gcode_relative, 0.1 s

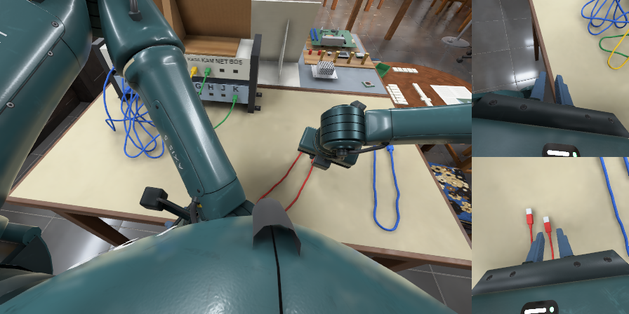R 450 -158 51, 45 -17 -88, -34 -94 1, 25. L 233 145 75, 28 60 -75, 91 -42 0, 20. Base. Head 8 52. Camera 104 11 461, 61 9 -79, 14 -99 0

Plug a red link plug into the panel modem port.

T1 G91 G1 X4.3 Y-0.4 Z-7.2 A-0.7 B-1.8 C0.0 S23.7
